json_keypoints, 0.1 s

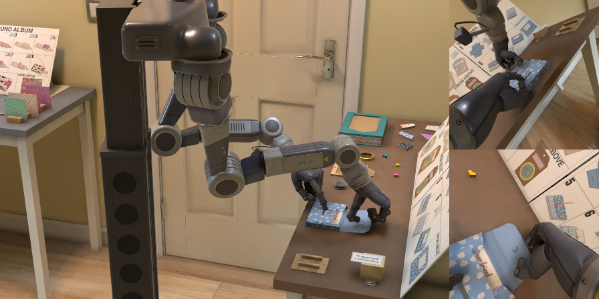R 502 -41 6, -14 -3 -99, 98 17 -15, 21, tips 17 19 106, 18 68 106, 6 44 74, -10 40 66, -22 39 60. L 369 79 6, 18 -18 -97, -68 69 -25, 0, tips 32 -78 94, 28 -110 121, 5 -40 64, -10 -38 58, -22 -38 54. Base. Camera 100 -1560 857, 2 92 -38, 100 -2 -1
{"right": {"points": [519.3, -37.6, 124.4, 481.8, -44.7, 8.7, 522.3, -37.8, 2.6], "thumb": [16.6, 19.5, 105.9], "index": [17.5, 68.2, 105.9], "middle": [6.1, 43.7, 74.3], "ring": [-9.8, 40.3, 65.9], "little": [-21.6, 39.2, 59.5]}, "left": {"points": [347.5, 101.1, 122.0, 362.1, 86.3, 3.4, 375.6, 72.5, 8.5], "thumb": [32.4, -78.2, 94.1], "index": [27.8, -110.2, 121.0], "middle": [5.4, -40.2, 63.8], "ring": [-10.0, -37.6, 58.2], "little": [-22.3, -37.7, 54.2]}, "base": [0.0, 0.0, 0.000]}

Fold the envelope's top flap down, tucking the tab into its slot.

{"right": {"points": [519.3, -39.0, 127.2, 486.3, -51.2, 10.5, 526.3, -40.4, 5.6], "thumb": [16.5, 19.5, 106.6], "index": [16.5, 69.2, 106.9], "middle": [6.1, 43.7, 74.4], "ring": [-9.8, 40.3, 66.0], "little": [-21.1, 39.1, 59.0]}, "left": {"points": [348.6, 100.1, 119.7, 362.0, 87.0, 0.7, 376.1, 72.8, 5.6], "thumb": [32.4, -78.1, 94.0], "index": [27.7, -109.1, 122.4], "middle": [5.4, -39.9, 63.8], "little": [-22.2, -37.8, 54.1]}, "base": [0.1, 0.0, 0.000]}
